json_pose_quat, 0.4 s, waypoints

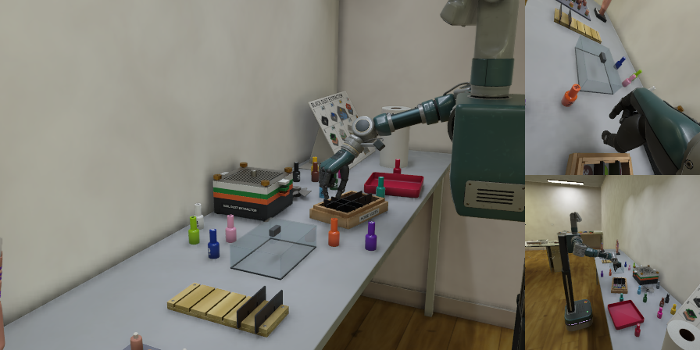R 443 -388 1005, 7 7 -100, 69 72 9, 14, tips 15 27 124, 15 67 126, 6 43 74, -10 40 64, -21 39 59. Base. Camera 108 1100 1488, 34 -90 -27, -94 -35 -2
{"arm": {"position": [0.443, -0.388, 1.005], "rotation": [0.018, 0.370, 0.928, 0.044], "gripper": 0.014, "thumb": [0.015, 0.027, 0.124], "index": [0.015, 0.067, 0.126], "middle": [0.006, 0.043, 0.074], "ring": [-0.010, 0.040, 0.064], "little": [-0.021, 0.039, 0.059]}, "base": [0.000, 0.000, 0.000]}

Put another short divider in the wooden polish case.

{"arm": {"position": [0.455, -0.243, 1.008], "rotation": [0.023, 0.509, 0.859, 0.042], "index": [0.015, 0.066, 0.126], "middle": [0.006, 0.044, 0.074], "ring": [-0.010, 0.040, 0.066], "little": [-0.021, 0.040, 0.059]}}
